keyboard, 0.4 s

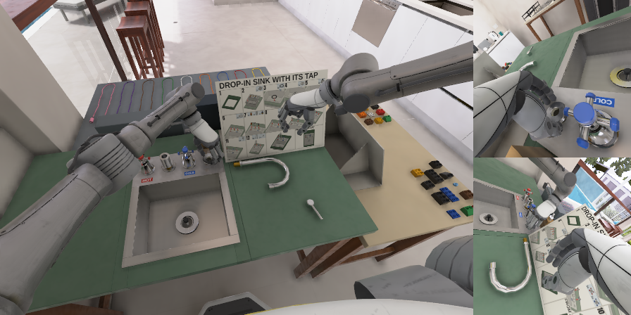R 181 453 494, 0 100 1, -88 0 47, 28, tips 15 29 134, 25 72 135, 7 73 136, -11 43 71. L -111 618 519, -1 100 0, -84 -1 54, 46, tips 14 -23 133, 25 -85 135, 7 -85 135, -11 -43 68. Base. Head -12 50. Camera 1496, 0 77 64, 100 0 0

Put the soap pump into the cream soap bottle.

L> r82 s1 q20 z25 thumb -1 13 0 index 1 -7 -1 middle 0 -6 -1 ring 0 0 2
